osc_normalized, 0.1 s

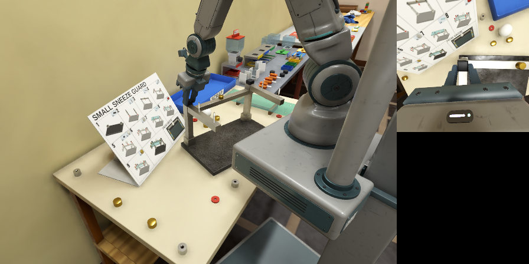R 471 138 224, 31 2 -95, 3 -100 -1, 25. Base. Camera -186 611 630, 65 -51 -56, -63 -78 -2

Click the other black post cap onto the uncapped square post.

[0.000, 0.000, 0.000, -0.007, -0.003, -0.007, 0.25, 0.000, 0.000, 0.000]
